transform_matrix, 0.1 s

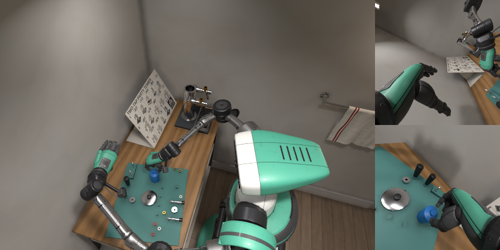R 529 -113 889, 0 0 -100, 99 17 0, 19, tips 16 23 124, 15 71 125, 7 43 74, -10 40 66, -21 39 59. L 642 31 1162, 42 -50 -76, 14 86 -49, 96, tips 15 12 123, 21 -106 124, 4 -106 125, -13 -107 122, -28 -104 102. Base. Camera 169 501 2084, 18 -62 -76, -95 -30 2
right matrix: -0.167 0.986 0.003 0.529 0.986 0.167 0.000 -0.113 0.000 0.003 -1.000 0.889; gripper: 0.019; thumb: 0.016 0.023 0.124; index: 0.015 0.071 0.125; middle: 0.007 0.043 0.074; ring: -0.010 0.040 0.066; little: -0.021 0.039 0.059
left matrix: -0.899 0.138 0.415 0.642 -0.100 0.860 -0.501 0.031 -0.426 -0.492 -0.759 1.162; gripper: 0.096; thumb: 0.015 0.012 0.123; index: 0.021 -0.106 0.124; middle: 0.004 -0.106 0.125; ring: -0.013 -0.107 0.122; little: -0.028 -0.104 0.102
base: 0.000 0.000 0.000

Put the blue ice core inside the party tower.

right matrix: -0.167 0.986 0.005 0.531 0.986 0.167 0.001 -0.112 0.000 0.005 -1.000 0.877; thumb: 0.015 0.023 0.124
left matrix: -0.899 0.138 0.415 0.642 -0.100 0.860 -0.501 0.031 -0.426 -0.492 -0.760 1.162
